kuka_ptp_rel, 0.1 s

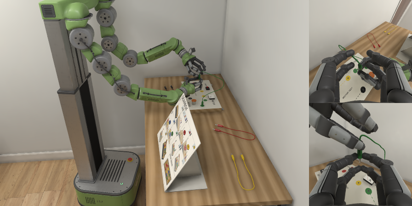R joints -16 28 -8 56 125 -49 -16, 665 129 170, 58 81 5, 81 -58 4, 7, tips 18 -13 146, 18 10 146, -18 6 146, -18 -4 146. L joints 8 -1 36 78 61 -81 72, 672 131 235, 69 -49 -53, -57 -82 0, 28, tips 18 22 146, 18 -22 146, -18 -23 146, -18 23 146. Torso joints 782. Base. Camera 688 -1484 980, -17 84 -51, 98 17 -5

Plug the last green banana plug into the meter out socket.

R: GRIP(0.0)
L: GRIP(20.6)
L: SET_thumb({thumb_x 0.0, thumb_y -2.7, thumb_z 0.0})
L: SET_index({index_x 0.0, index_y 2.4, index_z 0.0})
L: SET_middle({middle_x 0.0, middle_y 2.4, middle_z 0.0})
L: SET_ring({ring_x 0.0, ring_y -2.4, ring_z 0.0})
